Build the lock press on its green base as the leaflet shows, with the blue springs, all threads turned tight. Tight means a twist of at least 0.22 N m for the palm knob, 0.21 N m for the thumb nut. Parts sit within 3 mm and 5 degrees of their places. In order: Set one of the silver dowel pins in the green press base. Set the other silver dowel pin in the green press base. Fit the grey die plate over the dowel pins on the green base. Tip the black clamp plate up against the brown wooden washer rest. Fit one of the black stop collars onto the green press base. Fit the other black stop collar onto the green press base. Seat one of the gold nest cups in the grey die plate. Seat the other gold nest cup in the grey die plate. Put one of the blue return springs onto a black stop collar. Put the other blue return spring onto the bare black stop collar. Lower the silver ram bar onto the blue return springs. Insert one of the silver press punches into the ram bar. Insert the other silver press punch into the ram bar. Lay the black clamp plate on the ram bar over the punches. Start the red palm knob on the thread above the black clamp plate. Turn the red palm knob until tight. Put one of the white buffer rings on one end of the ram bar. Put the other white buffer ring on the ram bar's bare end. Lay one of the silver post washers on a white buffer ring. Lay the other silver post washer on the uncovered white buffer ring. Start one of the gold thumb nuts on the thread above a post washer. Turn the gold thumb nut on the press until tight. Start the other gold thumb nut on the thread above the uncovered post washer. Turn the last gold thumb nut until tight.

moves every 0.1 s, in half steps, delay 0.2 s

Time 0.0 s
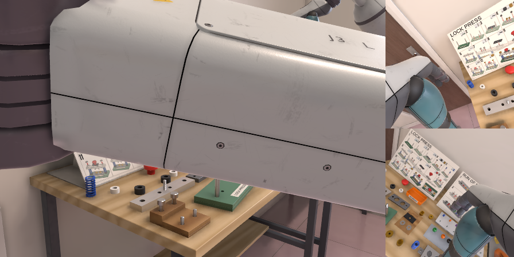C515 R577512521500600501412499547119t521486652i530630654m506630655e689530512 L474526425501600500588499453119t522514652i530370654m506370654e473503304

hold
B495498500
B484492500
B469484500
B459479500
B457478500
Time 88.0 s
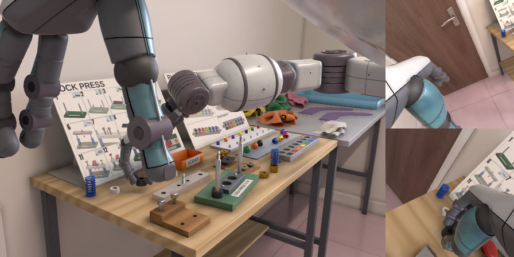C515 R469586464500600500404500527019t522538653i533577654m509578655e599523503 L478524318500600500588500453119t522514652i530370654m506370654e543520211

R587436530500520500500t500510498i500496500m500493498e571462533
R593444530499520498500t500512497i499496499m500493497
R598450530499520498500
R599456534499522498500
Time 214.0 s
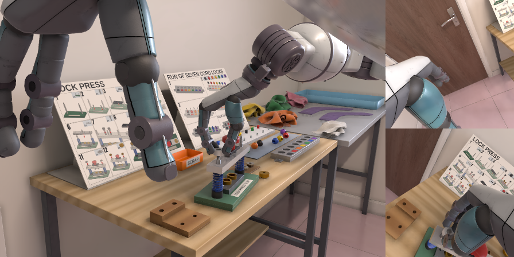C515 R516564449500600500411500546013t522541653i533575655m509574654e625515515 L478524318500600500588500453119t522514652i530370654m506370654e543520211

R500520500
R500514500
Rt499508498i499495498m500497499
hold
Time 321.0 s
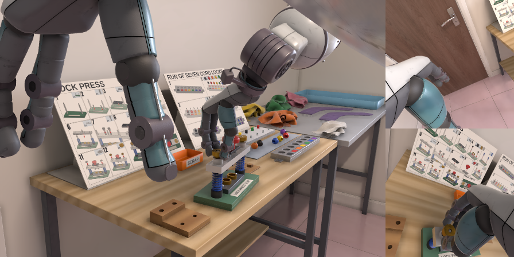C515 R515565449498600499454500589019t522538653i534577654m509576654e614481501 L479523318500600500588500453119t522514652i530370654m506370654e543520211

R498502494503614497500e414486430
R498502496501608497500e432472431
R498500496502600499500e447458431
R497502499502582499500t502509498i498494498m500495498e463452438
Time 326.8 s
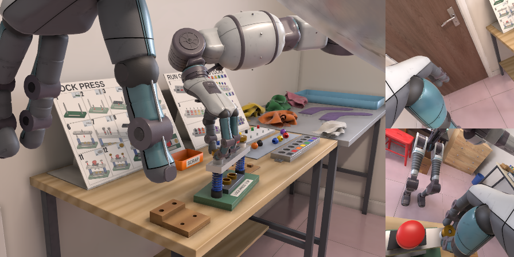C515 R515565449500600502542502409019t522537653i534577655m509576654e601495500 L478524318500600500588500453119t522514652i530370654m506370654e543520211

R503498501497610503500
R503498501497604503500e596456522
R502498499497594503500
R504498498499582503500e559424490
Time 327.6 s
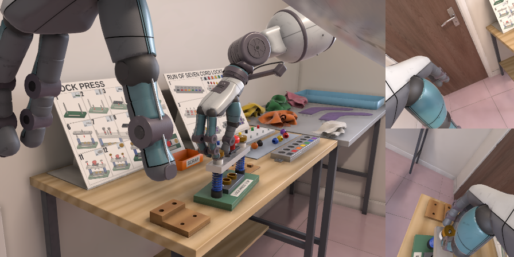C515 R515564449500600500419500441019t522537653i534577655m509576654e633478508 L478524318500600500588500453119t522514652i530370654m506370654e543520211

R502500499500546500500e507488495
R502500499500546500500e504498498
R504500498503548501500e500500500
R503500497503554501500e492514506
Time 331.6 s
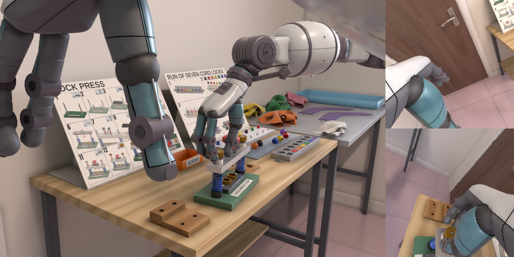C515 R515565448498600501424500435029t522533653i534584655m510583654e636506517 L479523318500600500588500453119t522514652i530370654m506370654e543520211

R497500499498410496500e423528478 Le500502500
R497500499500398496500t499501500
R496496500500392496500e395516458
R499502498499390494500t498500500i499499500
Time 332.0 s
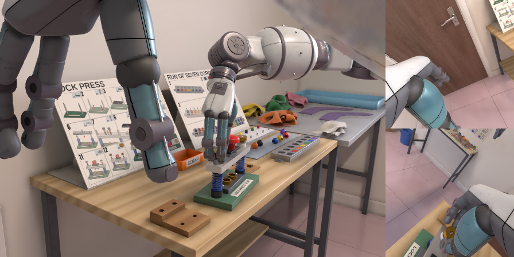C515 R515565449498600501474500403031t523532653i534584655m510583654e625514515 L479523318500600500588500453119t522514652i530370654m506370654e542521211

R497498499500390496500t499499500i499496500m500496500e391502444
R498500496502392495500i500492500
R498496496502422495500i500495500m500495500e428490454
R499498498502462495500i500495500m500495500
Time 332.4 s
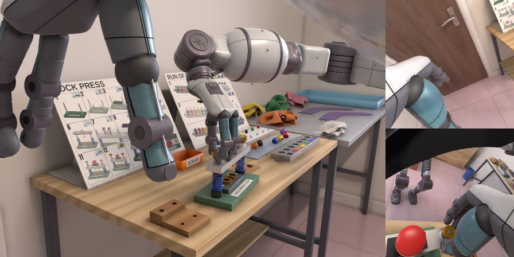C515 R515565449497600499549501413029t521532653i534581655m510581654e605517506 L478524318500600500588500453119t522514652i530370654m506370654e543520211

Ri499500500m500495500
R503500501t501504500i499497499m499499500
Rt501510498i499494498m499498498
R499500498t501514497i499493498m499496498
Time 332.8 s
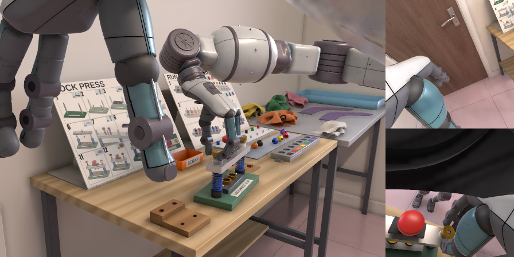C515 R515565449499600500570501429024t521532653i533578655m509575654e596516501 L479523318500600500588500453119t522514652i530370654m506370654e543520211

R499500498t501511497m500497498
R501502497t501511497i499493498m500496499
Rt501513497i499492498
Rt501515497i499491498m500496499
R499500498t501517496m500496498
hold
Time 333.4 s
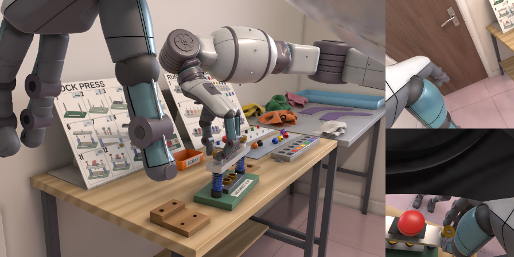C515 R515565449499600500570501428019t522535653i534575655m509573653e596516500 L478524318500600500588500453119t522514652i530370654m506370654e543520211

R499502498500510500500i498491497
R501502497500540500500
R502502499500570500500e557504537
R503500501498584501500
R503500501498586501500e580498544
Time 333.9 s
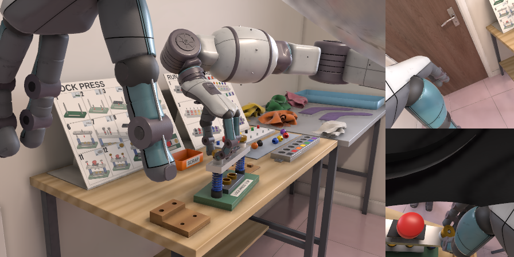C515 R515565449500600501561501421019t521535653i534576655m509573653e598516502 L478524318500600500588500453119t522514652i530370654m506370654e543520211

R503500501499588503500
R502500499499578503500e580488535
R502500499496546502500
R502500499496516502500
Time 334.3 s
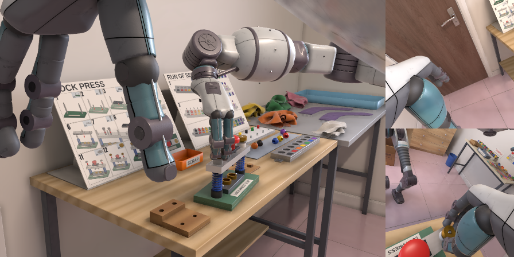C515 R515565449500600502506502400019t519535653i534575654m509574653e612516510 L478524318500600500588500453119t522514652i530370654m506370654e543520211

hold
Rt506516496m500495499
R502500499500512500500t506520494i498489496m500494498
R502500499500548500500t506523493i498488496m500493497
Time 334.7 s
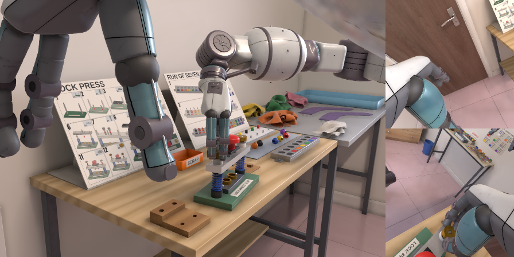C515 R515565449500600500486500401019t519535653i533575654m509574653e619515513 L478524318500600500588500453119t522514652i530370654m506370654e543519211

R503500501500578500500e569480523
R504498500499562503500 Le498504501
R504498500499528503500
hold
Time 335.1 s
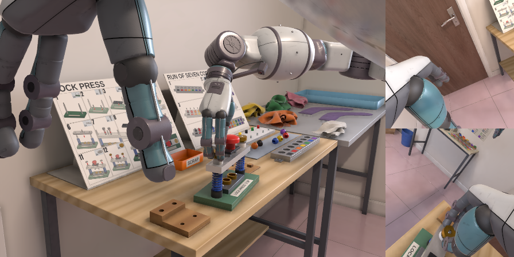C515 R515565449500600501458501409018t520536653i534575654m509574653e626513515 L478524318500600500588500453119t522514652i530370654m506370654e543520211

hold
R504500498500530500500
R504500498500560500500
R504498498500570500500e544464507
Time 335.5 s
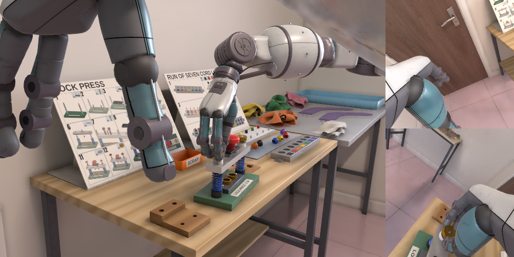C515 R515565449499600500447500415018t519536652i534575655m509574653e630510516 L478524318500600500588500453119t522514652i530370654m506370654e543520211

R504498498498548501500t507522493i498487495m499492497
hold
hold
hold
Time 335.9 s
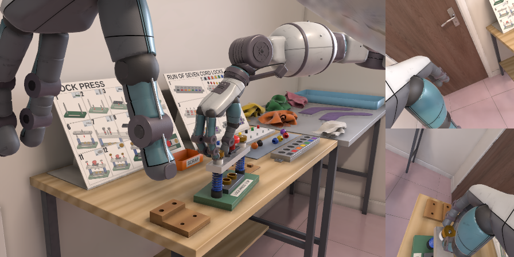C515 R515565450499600500418499442018t519537652i534575654m509575653e636506517 L478523318500600500588500453119t522514652i530370654m506370654e543519211

R503498497502530499500
R503498497502556499500e516462497
R505498496501568502500
R503498497501550502500e504488498
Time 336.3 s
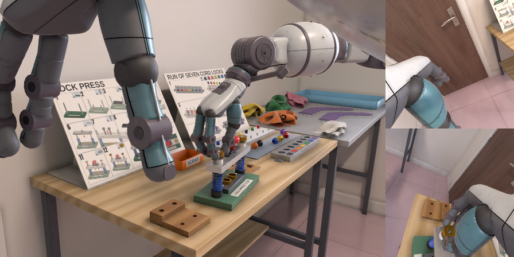C515 R515565450500600500414500448017t520537652i534575654m508574653e636505517 L478524318500600500588500453119t522514652i530370654m506370654e543519211

R503496497501526502500
hold
hold
R502498495499530498500e487522501
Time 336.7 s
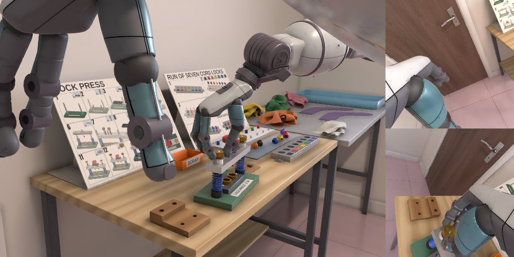C515 R515565450499600500402499480017t520537652i534576654m508575653e638501516 L478523318500600500588500453119t522514652i530370654m506370654e543520211

R501498493499560498500t507521494i497486495m500492497e473544503
R501498493500570500500e459550500
R501496493501546502500
R501496493501520502500e483516496
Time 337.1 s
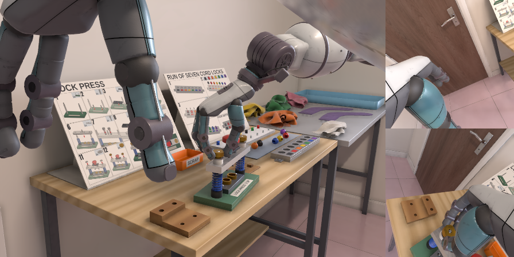C515 R515565450499600500400499507017t521537652i534576654m508575653e634508517 L478524318500600500588500453119t522514652i530370654m506370654e543520211

hold
hold
R501498493499540498500e461518491
R499498494499580498500
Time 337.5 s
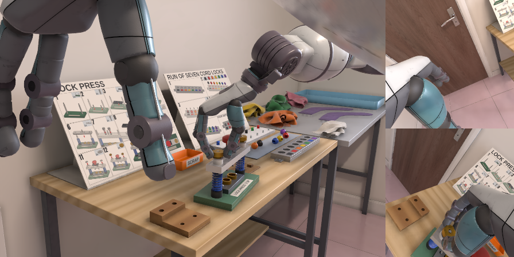C515 R515565450499600500402499521018t521537652i534576654m508575654e632510516 L478523318500600500588500453119t522514652i530370654m506370654e543520211

R499498494502570499500
R499496492503532501500
hold
hold
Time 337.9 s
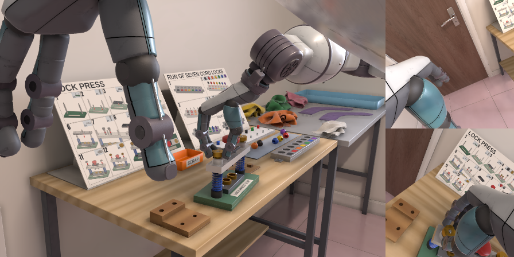C515 R515565450499600500418499557017t521537653i534576654m508575654e622512514 L478524318500600500588500453119t522514652i530370654m506370654e542520211

R499498494500546500500
R498498494500584500500i497485495e413482459
R497498493502568499500
R498496494502528499500
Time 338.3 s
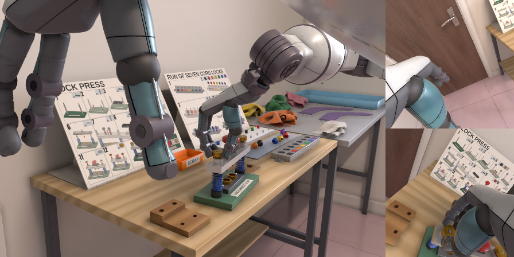C515 R515565450499600500425499566017t522537653i534576655m508574654e619511512 L479523319500600500588500453119t522514652i530370654m506370654e542520211

R498498496502506499500
hold
hold
R498498494500544500500e457494477
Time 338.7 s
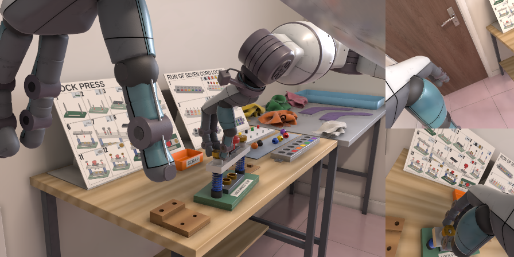C515 R515565449499600500448499586017t522538653i534576655m508575654e610509508 L479523318500600500588500453119t522514652i530370654m506370654e543520211

R498498496498582501500e427456451
R496498495500570500500t504520493i496484494e441446453
R496496495502532499500
hold
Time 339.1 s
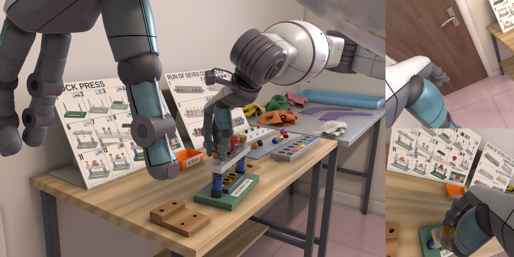C515 R515565449499600500474500596017t522538653i534576655m508575654e603506504 L479523318500600500588500453119t522514652i530370654m506370654e543520211

hold
R498498496500544500500e470448465
R497498497500584500500e448408435
R497496497503570501500e459426446
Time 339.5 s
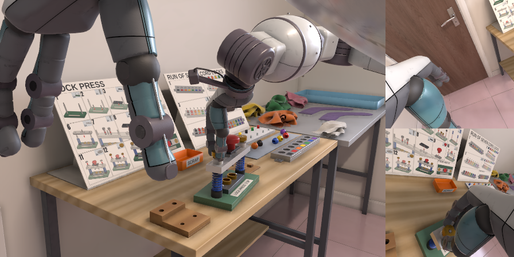C515 R515565449499600500487500599018t522537652i533577655m508575654e600502501 L479523318500600500588500453119t522514652i530370654m506370654e543520211

R497496497502530499500
R498496501500506500500
hold
Rt503515496i498488496m500494498
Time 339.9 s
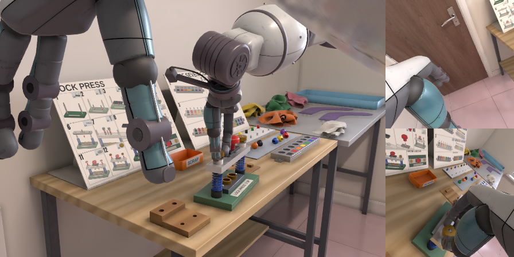C515 R515565449499600501527499596018t522538652i533577655m508575654e593490492 L478524318501600500588500453119t522514652i530370654m506370654e543520211

Rt501506499i500496499m500498500e502482495
Rt500501500i500501500m500501500e503474492
Rt501500500e502472490
Ri499501500m500501500e501480491
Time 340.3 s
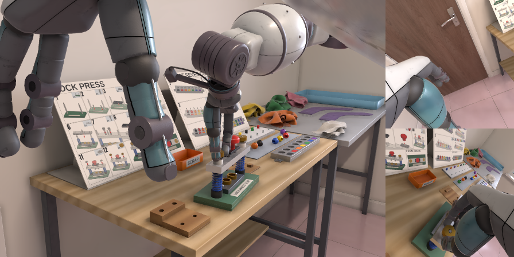C515 R515565449500600501528499596019t522537652i533577655m508575654e593489492 L478524318500600500588500453119t522514652i530370654m506370654e543520211

Rt500499500m500501500e502476490
R500498500t500497499i500502499m500503499e502474488
R500482500t500496499i500503499e507460486
R503462501500496500500t500499500i500501500e516458491
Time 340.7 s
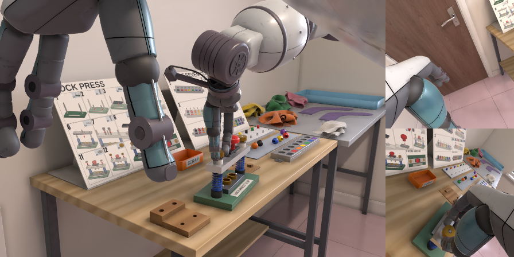C515 R515565449499600501528499596022t522536653i533579655m508577655e593484490 L479524318500600500588500453119t522514652i530370654m506370654e543520211

R510442502500484500500t500497500i500505500m500505500e531460502
R519434505500472500500t500493501i500507500m501509501e548464516
R531432511500464500500t500492501i501508500m501509501e566464526
R541434515498462501500
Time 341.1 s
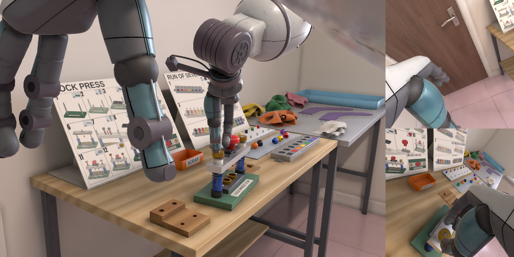C515 R515558449499600501523499597028t522533652i533582654m508581654e596476488 L478524318500600500588500453119t522514652i530370654m506370654e543520211

R553444517497462499500m500503500
R557448517500462500500i500501500
R561456520500462500500m500501500
R561464520500464500500e592516548
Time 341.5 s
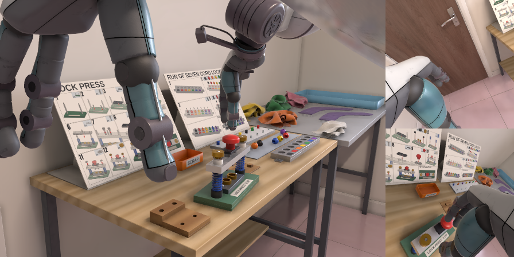C515 R523545451499600500497500600044t522525653i534590654m509590655e611471495 L478524318500600500588500453119t522514652i530370654m506370654e543520211

R553480517499470498500e572536547
R540492513499480498500e551538537
R521500508499490498500e528522521
Re511504506
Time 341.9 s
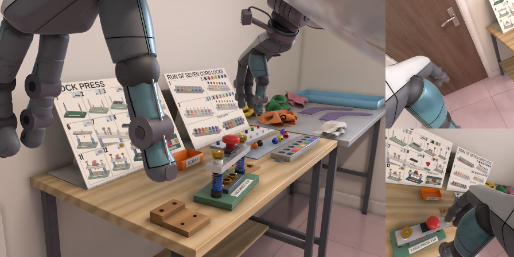C515 R536537455498600500472499596045t522525653i534590654m509591654e629473504 L479523318500600500588500453119t522514652i530370654m506370654e543520211

hold
hold
R493498499500488500500t500502500i500499500m500498500
R486496497500476500500t500505500i500496500m500496500e506524513
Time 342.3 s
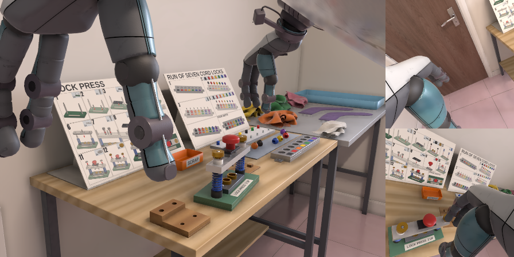C515 R538537456499600500467500595045t522525653i534590654m509591654e633476507 L478524318500600500588500453119t522514652i530370654m506370654e543520211

R482498494500468500500t500506500i500498500m500498500e509540522
R482504494498464501500t499500500e510542519
R482506494498462501500t500499500m500499500e513544520
R482506494500462500500t500507499i500495500m500495499e512550523
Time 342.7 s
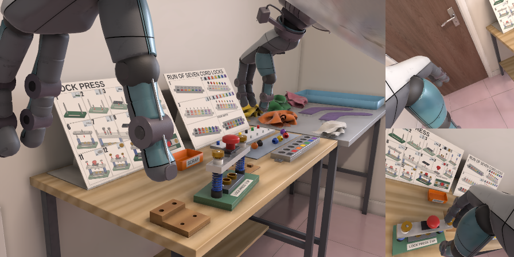C515 R536536455499600500455499589038t522529653i534588654m509588654e634480509 L479524318500600500588500453119t522514652i530370654m506370654e543520211

R482508494500462500500t500501500i500499500m500499500
R482510494499462503500t500503500i500498500m500498500
R482508494499462503500t500498500i500501500m500501500
R485510496498460501500t500498500
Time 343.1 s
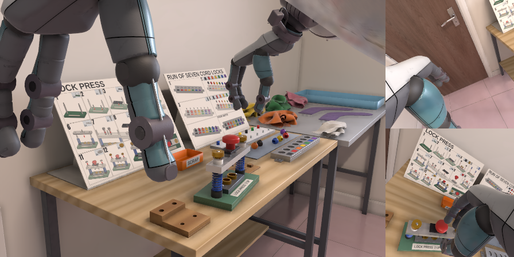C515 R532538454500600500430500571033t522532653i534586655m509586654e637490513 L478524318500600500588500453119t522514652i530370654m506370654e543520211

R485508496498462501500m500501500
R485510496498462501500e518518507
R482510494500462500500e514516507
R482512494498462501500e517518508
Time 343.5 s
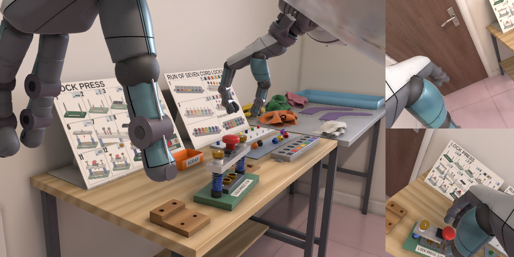C515 R529540453499600500413499549036t521530653i534586655m509586654e640495515 L479523318500600500588500453119t522514652i530370654m506370654e543520211

R483512496498462501500
R485512496498462501500
R485512496498462501500
R485514496498462501500
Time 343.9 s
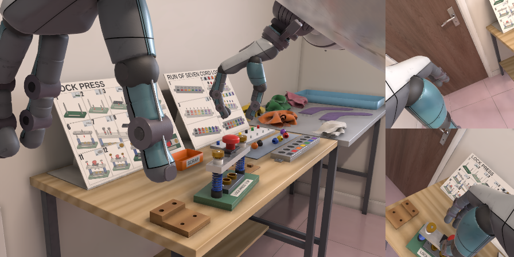C515 R525542452500600500403500524036t521530653i534586655m509586654e642499517 L478524318500600500588500453119t522514652i530370654m506370654e543520211

R486514497500462500500e504516505
R486512497500462500500e499514503
R487512495498462501500e499514503
R487514495498462501500
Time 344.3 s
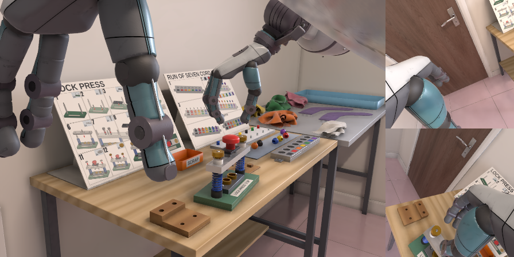C515 R522544451499600500400499500036t521530653i534586655m509586654e643502517 L478523318500600500588500453119t522514652i530370654m506370654e543520211

R488514497498462501500
R488518497500462500500
R488518497500462500500
R488516497500462500500
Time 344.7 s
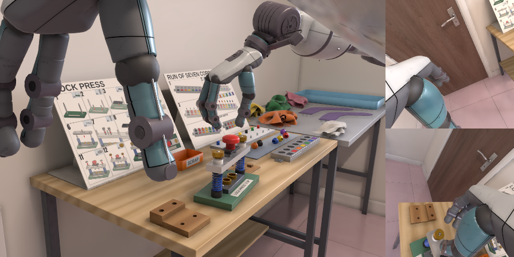C515 R520547450499600500404499473036t521530653i534586655m509586654e641505518 L479523318500600500588500453119t522514652i530370654m506370654e543520211

R489516496498462501500e482516499
R491516495500462500500
R492518497500462500500
R493518499500462500500
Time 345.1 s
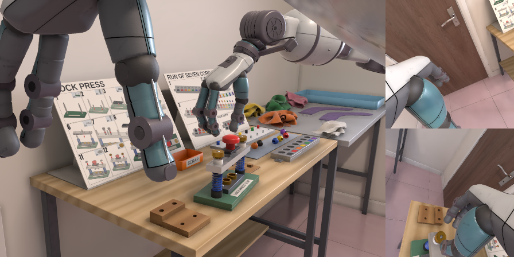C515 R517550450499600500415499448036t521530653i534586655m509586654e638509518 L478524318500600500588500453119t522514652i530370654m506370654e543520211

R493520499500462500500
R493520499499462498500
R496522500499464498500e471514493
R497520499500470500500
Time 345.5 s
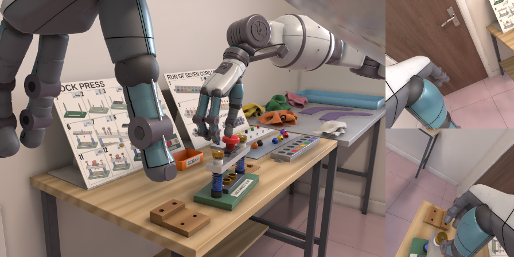C515 R516554449499600500432499426036t521530653i534586655m509586654e633514517 L478524318500600500588500453119t522514652i530370654m506370654e543520211

R499512498500482500500
hold
hold
hold
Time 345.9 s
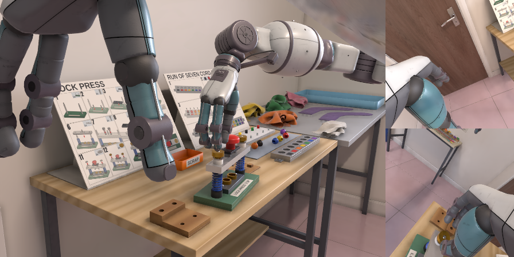C515 R515558449499600500449499414036t521530653i534586655m509586654e628517516 L478524318500600500588500453119t522514652i530370654m506370654e543520211

hold
hold
R501500502
hold
R501500502
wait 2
